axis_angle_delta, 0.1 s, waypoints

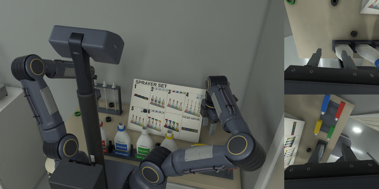R 299 -378 1138, 0 0 -100, -89 -46 0, 52. L 385 215 1070, 0 0 -100, -9 -100 0, 56. Base. Camera -577 -304 1891, 80 20 -57, 24 -97 -1

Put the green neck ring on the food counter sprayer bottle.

right position: 0.0 0.0 0.0; rotation: -0.35 0.16 -0.92 0.4
left position: 1.9 2.2 -1.5; rotation: 0.14 -0.21 -0.97 1.6
base: 0.0 0.0 0.0
